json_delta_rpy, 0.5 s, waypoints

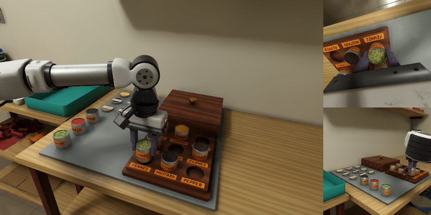R 637 -57 941, 0 0 -100, 5 100 0, 47. Base. Camera 242 -204 1302, 85 22 -48, 28 -96 5

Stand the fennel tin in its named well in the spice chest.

{"arm": {"position": {"x": 0.8, "y": -2.4, "z": -9.1}, "rotation": {"roll": 0.0, "pitch": -0.1, "yaw": 0.0}, "grip": 0.27}}
